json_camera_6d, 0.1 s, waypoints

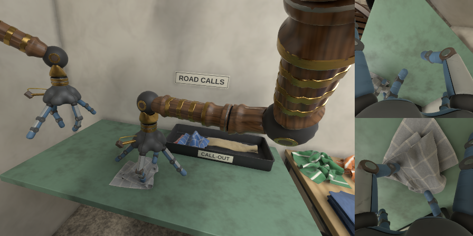R -115 207 720, -5 92 39, 25 -36 90, 95, tips 0 -58 178, 142 0 161, 0 56 178, -144 0 160. L -476 34 767, -6 93 36, -93 -18 32, 55, tips 0 37 179, 146 0 157, 0 -37 179, -146 0 157. Base. Camera 485, 6 -93 -36
{"right": {"position": [-0.115, 0.207, 0.720], "rotation": [-0.967, -0.145, 0.209, 0.249, -0.362, 0.898], "gripper": 0.095, "thumb": [0.000, -0.058, 0.178], "index": [0.142, 0.000, 0.161], "middle": [0.000, 0.056, 0.178], "ring": [-0.144, 0.000, 0.160]}, "left": {"position": [-0.476, 0.034, 0.767], "rotation": [-0.361, 0.320, -0.876, -0.931, -0.183, 0.316], "gripper": 0.055, "thumb": [0.000, 0.037, 0.179], "index": [0.146, 0.000, 0.157], "middle": [0.000, -0.037, 0.179], "ring": [-0.146, 0.000, 0.157]}, "base": [0.000, 0.000, 0.000]}

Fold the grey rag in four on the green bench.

{"right": {"position": [-0.112, 0.206, 0.722], "rotation": [-0.958, -0.154, 0.242, 0.282, -0.348, 0.894], "gripper": 0.110, "thumb": [0.000, -0.065, 0.179], "index": [0.146, 0.000, 0.158], "middle": [0.000, 0.066, 0.179], "ring": [-0.148, 0.000, 0.156]}, "left": {"position": [-0.476, 0.034, 0.767], "rotation": [-0.361, 0.320, -0.876, -0.931, -0.183, 0.316], "gripper": 0.055, "thumb": [0.000, 0.037, 0.179], "index": [0.146, 0.000, 0.157], "middle": [0.000, -0.037, 0.179], "ring": [-0.146, 0.000, 0.158]}, "base": [0.000, -0.001, 0.000]}
